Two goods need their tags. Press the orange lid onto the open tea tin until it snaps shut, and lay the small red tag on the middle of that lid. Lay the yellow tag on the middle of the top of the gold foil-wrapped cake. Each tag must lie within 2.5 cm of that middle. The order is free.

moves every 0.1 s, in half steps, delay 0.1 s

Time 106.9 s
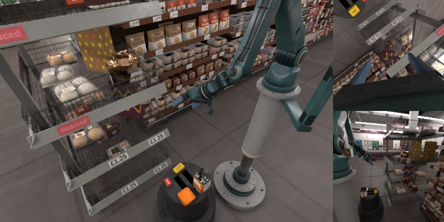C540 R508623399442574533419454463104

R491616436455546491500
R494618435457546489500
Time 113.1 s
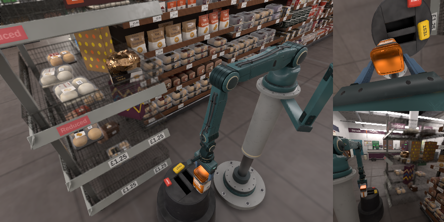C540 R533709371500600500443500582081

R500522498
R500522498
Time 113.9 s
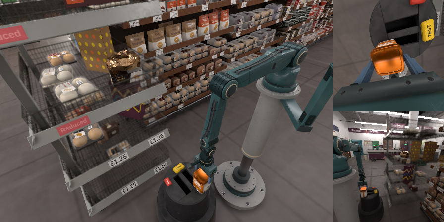C540 R533716371499600500443499582081

R500516500
hold
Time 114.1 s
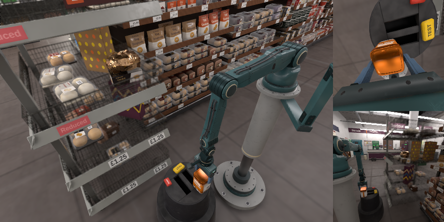C540 R533716371499600500443499582081

hold
R500502500
R500492500
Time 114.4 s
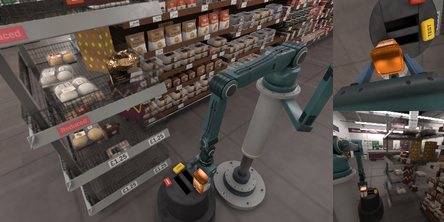C540 R533716371499600500443500582081

R500488500
hold
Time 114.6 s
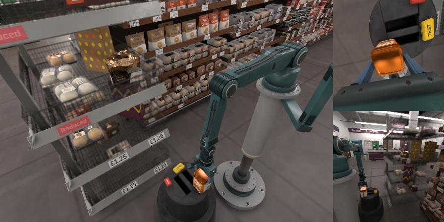C540 R533715371499600500443499582081

hold
hold
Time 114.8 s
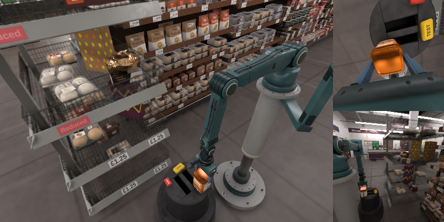C540 R533715371500600501443499582081

R498504500
R498508500500500500520
hold
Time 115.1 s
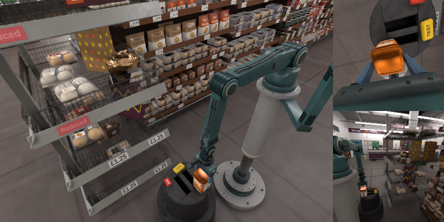C540 R533715371500600500443499582081

hold
hold
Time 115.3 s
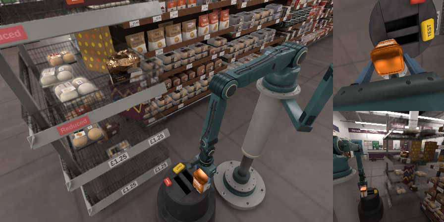C540 R533716371500600501443499582081

hold
hold
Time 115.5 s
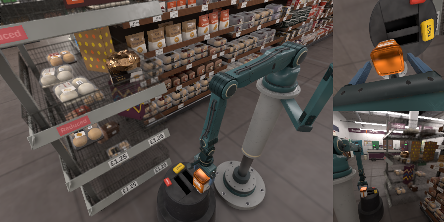C540 R533716371500600500443499582101

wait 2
R500484500
R498468501
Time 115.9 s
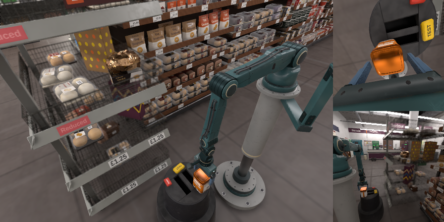C540 R533716371500600500443499582101

R481460503497502503500
R459462508494506507473
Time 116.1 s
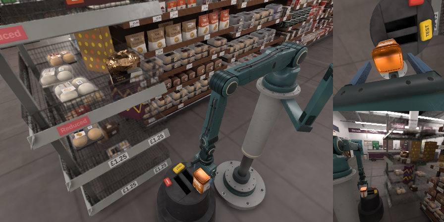C540 R533713371499600500443499582101

R429474513488510514500
R405490517484512521500
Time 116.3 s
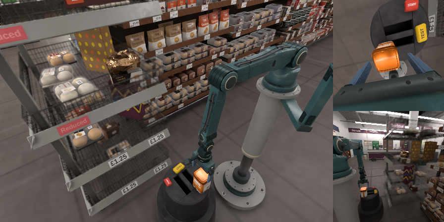C540 R530709371498600499444500583101

R388504519481512528500
R384514520477510533500
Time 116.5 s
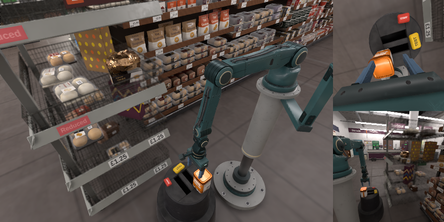C540 R519707373489599493449501586074

R394526519481508534500
R408538514483506533500
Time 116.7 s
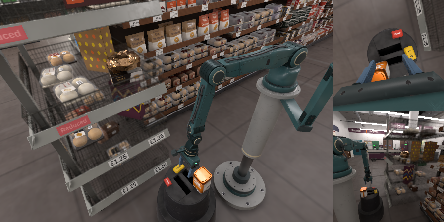C540 R509708375481597488451501587074

R428552507486504530500
R443564504489502526500
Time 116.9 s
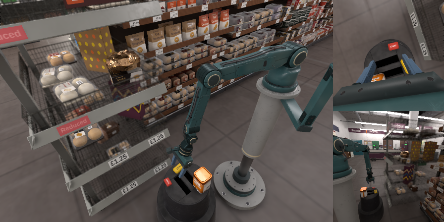C540 R498711377468593482454502589074

R461574498490500522500
R476578496491498520500
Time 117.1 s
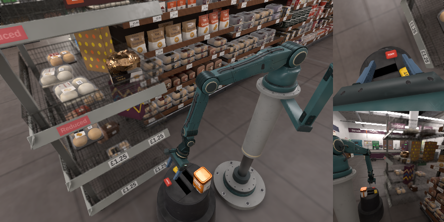C540 R491717377459589478455501589074

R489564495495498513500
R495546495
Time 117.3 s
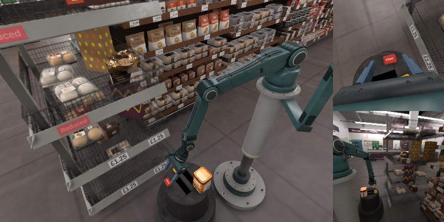C540 R487725377452584475454501589074

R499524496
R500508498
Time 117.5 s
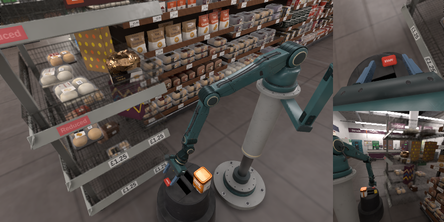C540 R486732377449582473454500589074

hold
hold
